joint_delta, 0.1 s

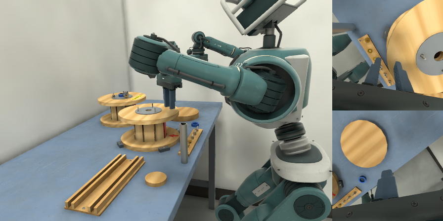R joints 111 84 -86 107 -80 113 -126, 354 -433 218, 0 0 -100, -47 -88 0, 0. L joints 111 22 -94 107 -71 88 -45, 376 26 179, 2 -1 -100, 77 -64 2, 28. Torso joints 327. Base. Camera 81 905 424, 32 -91 -28, -95 -32 -5

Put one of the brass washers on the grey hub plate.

L462548509588466498328500
